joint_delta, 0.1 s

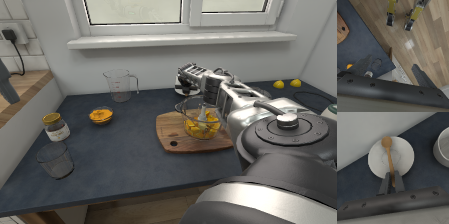R joints 65 59 -66 24 -119 46 38, 475 -773 40, 27 -56 -78, -90 -43 -1, 11. L joints 129 7 -87 83 128 -101 81, 340 -38 371, 0 0 -100, 0 100 0, 110. Torso joints 330. Camera 92 -71 460, 48 -66 -57, -81 -59 0

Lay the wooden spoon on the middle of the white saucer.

R501494501488501496493489
